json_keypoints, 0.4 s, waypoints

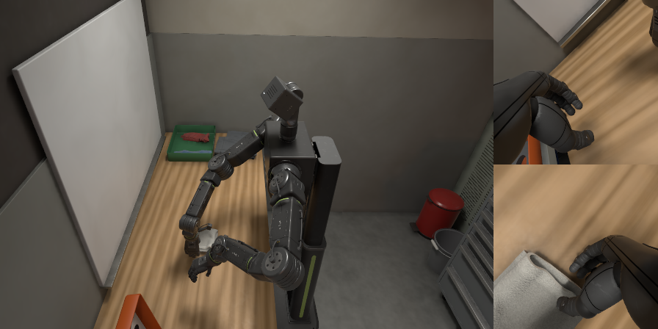R 423 84 55, -5 -67 -74, 5 74 -67, 35, tips 13 16 104, 18 63 105, 3 63 105, -11 63 102, -24 65 91. L 378 309 163, -1 0 -100, -100 -1 1, 30, tips 13 -18 104, 17 -61 105, 3 -61 105, -11 -61 102, -23 -62 92. Base. Camera 240 1085 1254, -2 -81 -59, -100 1 2
{"right": {"points": [428.5, 164.3, 144.1, 421.3, 63.9, 73.4, 423.8, 104.5, 36.7], "thumb": [12.6, 15.7, 104.3], "index": [17.8, 63.0, 105.0], "middle": [3.1, 63.3, 105.5], "ring": [-10.6, 63.0, 102.1], "little": [-23.5, 65.0, 91.5]}, "left": {"points": [378.3, 309.8, 283.0, 352.6, 309.2, 163.1, 402.7, 309.6, 162.8], "thumb": [12.7, -18.1, 104.4], "index": [17.5, -60.6, 105.3], "middle": [3.0, -61.0, 105.4], "ring": [-10.7, -61.3, 101.8], "little": [-23.4, -62.3, 91.8]}, "base": [0.0, 0.0, 0.000]}

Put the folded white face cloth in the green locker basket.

{"right": {"points": [424.3, 128.2, 193.1, 418.9, 42.0, 103.0, 423.0, 102.3, 71.0], "thumb": [12.6, 8.8, 104.3], "index": [17.8, 69.9, 105.0], "middle": [3.1, 69.5, 105.5], "ring": [-10.6, 69.9, 102.1], "little": [-23.1, 71.0, 91.5]}, "left": {"points": [378.3, 309.6, 283.0, 352.3, 309.1, 163.1, 403.0, 309.4, 162.9], "thumb": [12.8, -17.5, 104.3], "index": [17.5, -60.7, 105.2], "middle": [3.1, -61.1, 105.3], "ring": [-10.7, -61.4, 101.7], "little": [-23.3, -62.5, 91.8]}}
